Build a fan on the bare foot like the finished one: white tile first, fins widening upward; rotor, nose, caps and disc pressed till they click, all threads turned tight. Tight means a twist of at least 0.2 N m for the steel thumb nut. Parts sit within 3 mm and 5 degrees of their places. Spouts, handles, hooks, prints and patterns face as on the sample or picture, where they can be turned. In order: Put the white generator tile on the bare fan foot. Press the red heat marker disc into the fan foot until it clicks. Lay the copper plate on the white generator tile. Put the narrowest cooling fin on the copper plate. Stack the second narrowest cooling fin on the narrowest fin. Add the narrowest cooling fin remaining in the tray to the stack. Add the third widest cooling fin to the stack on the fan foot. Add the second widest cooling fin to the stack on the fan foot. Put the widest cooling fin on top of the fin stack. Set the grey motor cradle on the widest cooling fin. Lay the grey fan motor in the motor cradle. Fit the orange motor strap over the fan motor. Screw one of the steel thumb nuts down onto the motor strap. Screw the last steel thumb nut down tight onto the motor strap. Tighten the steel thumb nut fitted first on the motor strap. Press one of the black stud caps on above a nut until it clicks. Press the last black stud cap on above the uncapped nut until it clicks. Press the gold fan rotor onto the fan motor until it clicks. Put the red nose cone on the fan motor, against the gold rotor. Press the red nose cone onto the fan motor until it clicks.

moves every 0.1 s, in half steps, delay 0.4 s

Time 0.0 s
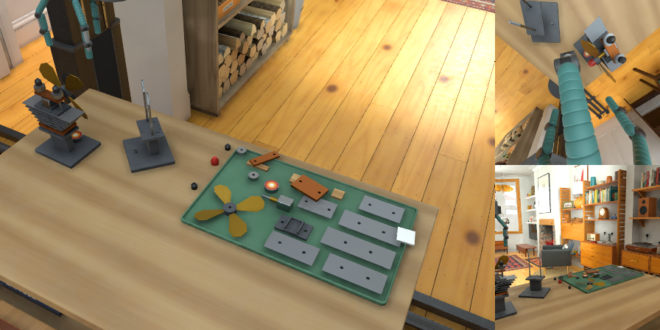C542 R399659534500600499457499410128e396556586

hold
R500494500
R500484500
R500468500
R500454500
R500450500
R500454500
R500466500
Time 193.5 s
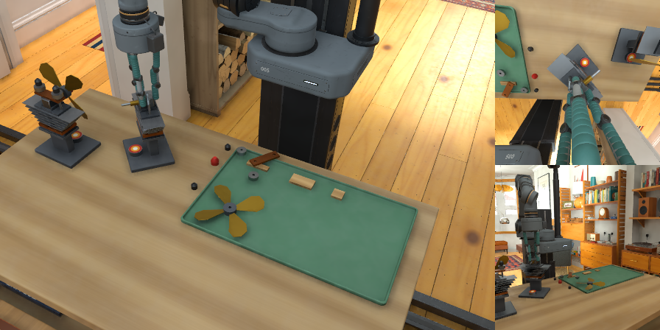C542 R442678510501600497407500464031e475578553

R499502506
R499502506
R499502504502500498500
R500502500505500497500
R500500498505500497500
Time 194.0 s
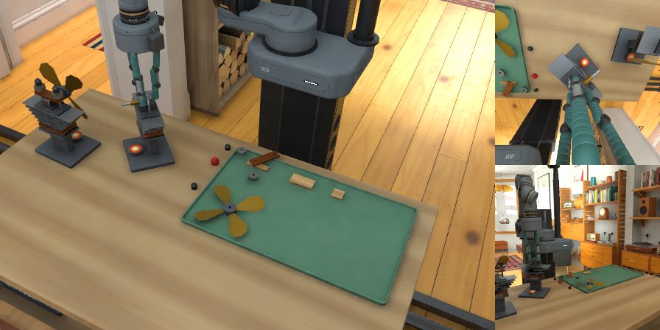C542 R442678510501600497407500464031e475578553

R502500498505500497500
R502500498505500497500
R502502498
R500502498
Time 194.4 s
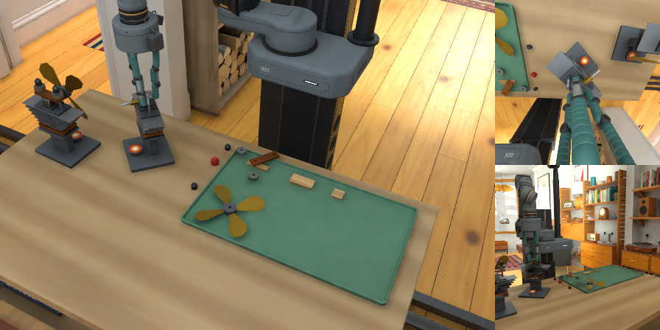C542 R442678511502600499407501464031e475578552

R498502500
R496500499
R496500497
R496500497
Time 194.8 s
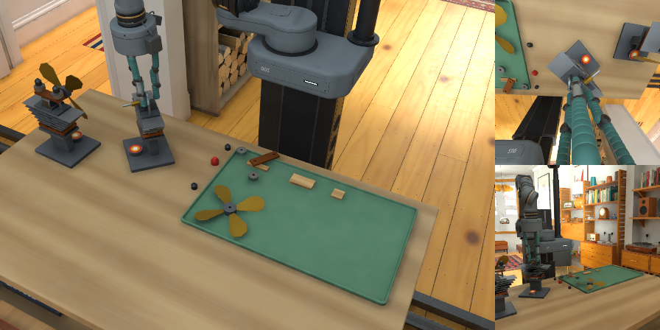C542 R443679511504600502407505464031e474579550

R498502500
R500502500497500504500
R502504500497500506500
R502502500497500506500
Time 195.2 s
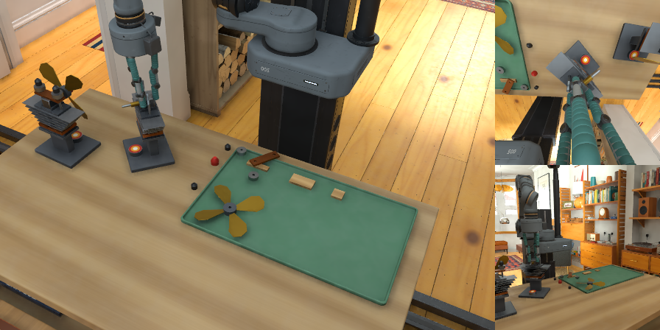C542 R442679510504600502407505464031e473580549

R502502500499500504500
R504502503
R502502502500500502500
hold
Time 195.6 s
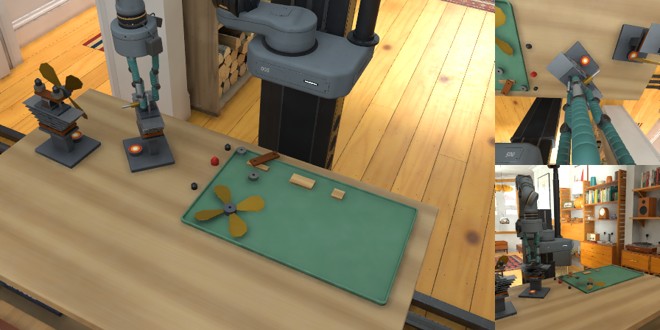C542 R442680511502600500407502464031e474579551

R500502500
hold
R500502500500500500510
R500502500500500500506
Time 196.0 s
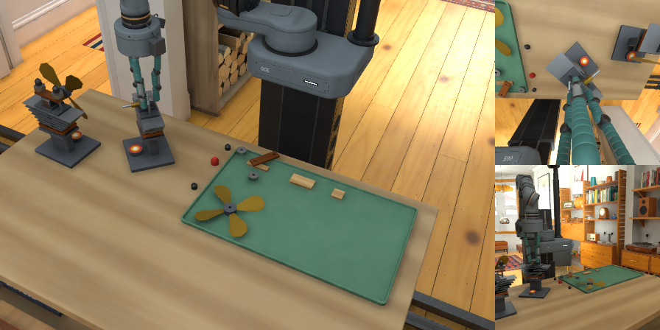C542 R443680511499600500407499464031e475578551

hold
hold
hold
hold
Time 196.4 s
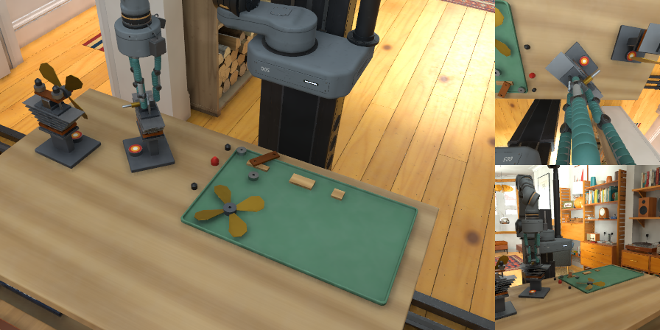C542 R443680511499600500407499464031e475578551

R500486500
R500468500
R500448500
R502438500
R510448500500502498500
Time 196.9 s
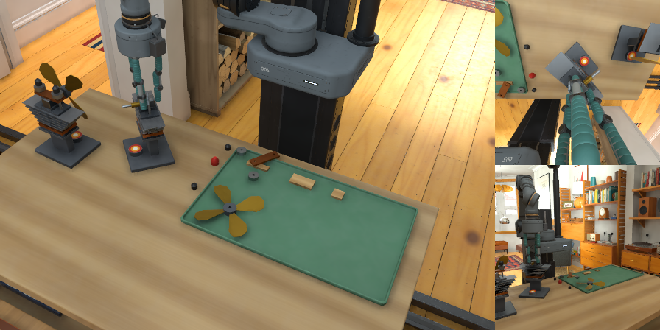C542 R443680511499600500407499464037e475579551

R523468497500508498500
R549496496502518500500
R580520494502528500506
R603540492502544500500
